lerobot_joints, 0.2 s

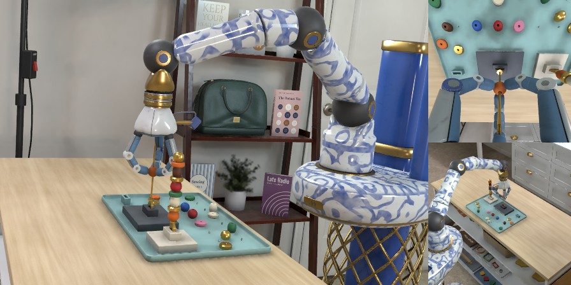R joints -12 53 -40 70 33 69 -71, 626 -94 110, -1 -1 -100, 73 68 -1, 19, tips 0 -18 132, 16 8 132, -15 8 132. Torso joints 528. Camera 1315 866 406, -66 -73 -18, -75 65 9
{"j1.pos": -12.2, "j2.pos": 52.6, "j3.pos": -40.0, "j4.pos": 69.9, "j5.pos": 32.7, "j6.pos": 68.9, "j7.pos": -71.1, "grip.pos": 13, "thumb_x.pos": 0.0, "thumb_y.pos": -18.1, "thumb_z.pos": 132.1, "index_x.pos": 16.5, "index_y.pos": 7.6, "index_z.pos": 132.3, "middle_x.pos": -14.5, "middle_y.pos": 7.7, "middle_z.pos": 132.4, "t1.pos": 528.0}

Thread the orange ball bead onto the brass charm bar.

{"j1.pos": -11.6, "j2.pos": 49.4, "j3.pos": -39.9, "j4.pos": 66.6, "j5.pos": 29.9, "j6.pos": 74.0, "j7.pos": -73.1, "grip.pos": 17, "thumb_x.pos": 0.0, "thumb_y.pos": -21.1, "thumb_z.pos": 132.1, "index_x.pos": 17.9, "index_y.pos": 8.6, "index_z.pos": 132.3, "middle_x.pos": -16.6, "middle_y.pos": 9.7, "middle_z.pos": 132.4, "t1.pos": 528.1}
